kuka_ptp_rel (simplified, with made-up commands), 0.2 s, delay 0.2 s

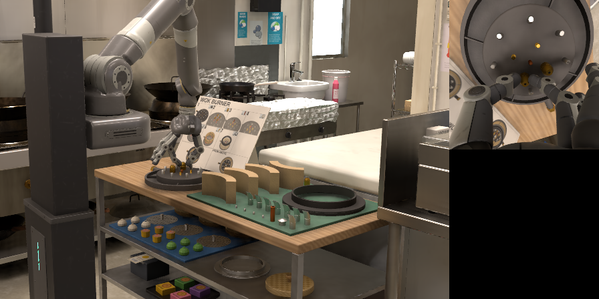R joints -18 49 19 103 -31 40 -120, 497 300 74, -6 2 -100, -93 37 7, 12, tips 0 -18 175, 30 110 168, 0 18 177, -30 110 168. Torso joints 888. Camera -743 -1751 632, 56 80 -21, 82 -57 1

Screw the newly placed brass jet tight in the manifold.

PTP_REL {A1 -5.03, A2 -1.23, A3 -6.38, A4 1.37, A5 9.75, A6 -3.24, A7 18.62}
GRIP(0.5)
